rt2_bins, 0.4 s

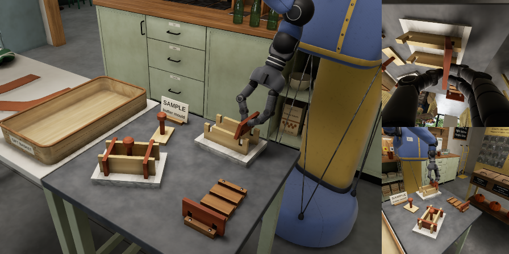R 686 57 936, 47 -3 -88, -22 96 -15, 5, tips 0 -14 175, 15 14 177, -15 14 177. Camera 1431 639 1493, -55 -64 -54, -76 64 1

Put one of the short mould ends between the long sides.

0 130 129 121 126 141 128 255 128 128 128 128 128 128 128 128 128
